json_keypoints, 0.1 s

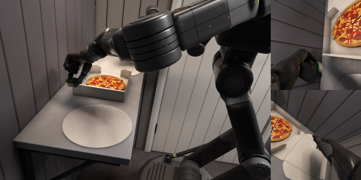R 456 -211 922, 0 0 -100, 98 18 0, 0, tips 65 96 80, 23 80 105, 5 84 111, -13 78 106, -32 69 91. L 535 219 893, 29 38 -88, -82 58 -2, 22, tips 15 -20 124, 15 -71 125, 6 -44 68, -10 -41 61, -21 -40 55. Base. Camera 161 826 1248, 19 -86 -47, -96 -27 12
{"right": {"points": [456.6, -210.4, 1041.7, 446.6, -212.6, 921.7, 466.3, -208.9, 921.7], "thumb": [64.6, 95.9, 79.9], "index": [23.0, 80.2, 104.7], "middle": [4.5, 84.2, 111.0], "ring": [-13.0, 78.2, 106.1], "little": [-31.9, 68.8, 91.1]}, "left": {"points": [501.1, 173.8, 998.5, 518.0, 231.1, 892.3, 552.7, 206.6, 893.0], "thumb": [14.9, -19.8, 124.0], "index": [14.5, -70.9, 125.3], "middle": [6.3, -43.5, 68.1], "ring": [-9.5, -41.0, 61.3], "little": [-21.2, -40.3, 55.4]}, "base": [0.0, 0.0, 0.000]}

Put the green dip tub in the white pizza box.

{"right": {"points": [456.7, -210.8, 1042.0, 446.7, -212.7, 922.0, 466.4, -209.0, 922.0], "thumb": [64.0, 96.0, 79.3], "index": [23.1, 80.7, 105.3], "ring": [-12.9, 78.1, 106.0], "little": [-32.2, 69.5, 91.7]}, "left": {"points": [500.1, 126.6, 998.3, 523.1, 179.6, 892.2, 545.8, 163.5, 892.8], "thumb": [15.1, -24.6, 123.3], "index": [15.4, -65.5, 124.6], "middle": [6.3, -43.5, 68.4], "ring": [-9.6, -40.7, 61.5], "little": [-21.0, -40.3, 55.3]}, "base": [0.1, 0.0, 0.000]}
